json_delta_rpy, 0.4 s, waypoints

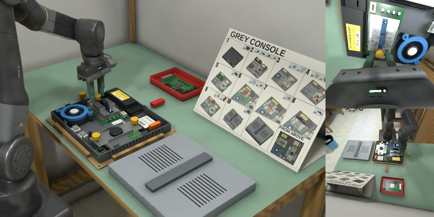R 451 101 54, 0 0 -100, -99 -13 0, 32. Base. Camera -286 -892 734, 63 58 -52, 68 -73 0

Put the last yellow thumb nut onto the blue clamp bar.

{"arm": {"position": {"x": 0.7, "y": 0.3, "z": 11.4}, "rotation": {"roll": 0.0, "pitch": 0.0, "yaw": -0.3}, "grip": 0.26}, "base": {"forward": -0.1, "left": -0.1, "turn_left": 0.0}}
